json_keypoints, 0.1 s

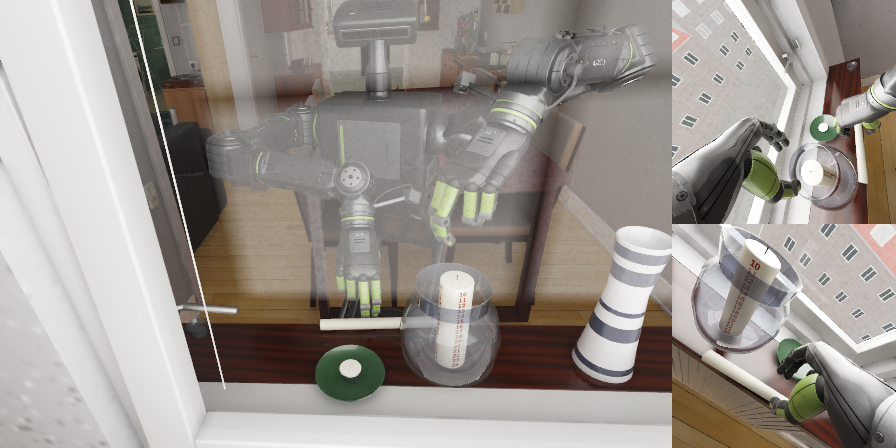R 457 138 65, 1 0 -100, 92 40 0, 34, tips 15 22 124, 24 71 125, 7 71 125, -10 40 66, -21 39 59. L 482 292 265, -1 0 -100, -87 50 1, 51, tips 15 -14 125, 24 -80 126, 7 -80 126, -10 -40 66, -21 -39 59. Camera 984 358 544, -78 -41 -48, -43 90 -7
{"right": {"points": [456.1, 138.5, 185.0, 432.1, 127.6, 64.9, 481.3, 149.2, 65.2], "thumb": [15.0, 22.3, 124.3], "index": [23.8, 70.6, 125.3], "middle": [6.7, 71.4, 125.3], "ring": [-9.9, 40.4, 65.9], "little": [-20.9, 39.1, 59.4]}, "left": {"points": [482.7, 291.4, 385.3, 451.1, 309.6, 265.6, 512.4, 274.2, 264.9], "thumb": [15.1, -14.2, 124.7], "index": [23.6, -80.1, 125.7], "middle": [6.5, -79.9, 125.6], "ring": [-10.1, -40.1, 66.0], "little": [-21.1, -39.3, 59.4]}}

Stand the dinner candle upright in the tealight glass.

{"right": {"points": [455.9, 138.6, 183.0, 431.8, 127.6, 62.9, 480.9, 149.3, 63.0], "thumb": [15.3, 21.6, 124.1], "index": [23.8, 70.1, 125.4], "middle": [6.7, 70.4, 125.3], "ring": [-9.9, 40.5, 65.8], "little": [-21.4, 39.5, 60.1]}, "left": {"points": [482.5, 291.5, 385.3, 451.1, 309.6, 265.6, 512.0, 274.4, 265.0], "thumb": [15.3, -14.2, 124.7], "index": [23.6, -80.5, 125.7], "ring": [-10.2, -40.1, 65.6], "little": [-20.8, -39.3, 59.0]}}
